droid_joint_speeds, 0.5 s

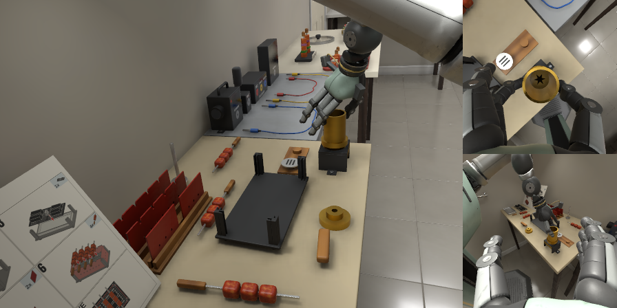R joints -20 57 52 132 -63 50 157, 364 -246 313, 22 96 -16, 97 -22 2, 126, tips 0 -75 145, 23 74 147, 0 74 147, -23 74 147. L joints 118 15 -109 121 -62 -6 -99, 481 -17 139, 37 -17 -92, -41 -91 0, 49, tips 0 35 145, 23 -78 145, 0 -31 146, -23 -78 144. Torso joints 716. Base. Camera 28 764 515, 66 -60 -46, -71 -69 -12

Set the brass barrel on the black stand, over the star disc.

[0.00, 0.00, 0.00, 0.00, 0.00, 0.00, 0.00, 0.00, 0.000, 0.000, 0.000, 0.000, 0.000, 0.000, 0.000, 0.000, 0.000, 0.000, 0.000, 0.000, 0.02, -0.20, -0.09, -0.60, -0.06, 0.87, -1.19, 0.73, 0.000, 0.004, 0.002, 0.000, 0.000, 0.000, 0.000, -0.008, 0.004, 0.000, 0.000, 0.000, 0.000, 0.000, 0.000, 0.000]
